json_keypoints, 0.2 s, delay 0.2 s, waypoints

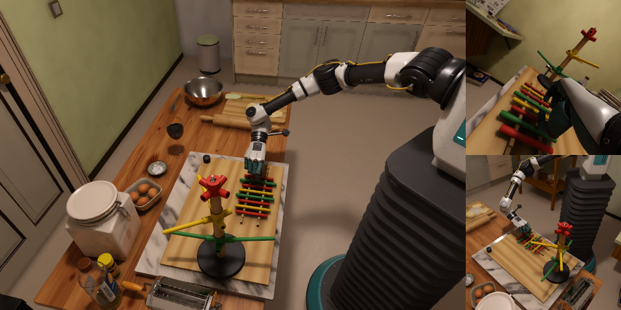R 284 -499 839, 31 33 -89, 67 60 45, 10, tips 18 29 106, 18 66 108, 7 43 74, -10 41 66, -22 40 59. Base. Camera 802 108 1712, -40 -61 -69, -82 58 -3
{"arm": {"points": [246.7, -538.0, 946.3, 273.8, -507.7, 832.4, 294.0, -489.6, 846.1], "thumb": [17.6, 29.0, 106.2], "index": [17.5, 65.6, 108.2], "middle": [6.5, 43.3, 73.8], "ring": [-10.0, 40.6, 66.3], "little": [-21.7, 39.6, 59.2]}, "base": [0.0, 0.0, 0.000]}

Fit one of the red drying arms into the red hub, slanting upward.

{"arm": {"points": [225.4, -561.2, 923.6, 245.2, -542.5, 805.8, 266.3, -523.2, 816.3], "thumb": [18.0, 27.9, 107.4], "index": [17.5, 65.8, 108.2], "middle": [6.5, 43.9, 73.3], "ring": [-10.0, 40.6, 66.5], "little": [-21.4, 39.6, 58.9]}, "base": [0.0, -0.2, 0.000]}
